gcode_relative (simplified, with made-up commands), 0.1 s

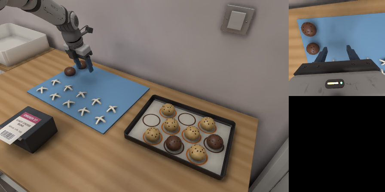R 734 255 82, 20 -1 -98, 0 -100 1, 64. Base. Camera 182 -363 558, 68 37 -63, 50 -86 4

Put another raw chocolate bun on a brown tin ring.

G91 G1 X-0.7 Y22.6 Z-1.6 A0.1 B0.4 C0.0 S63.8
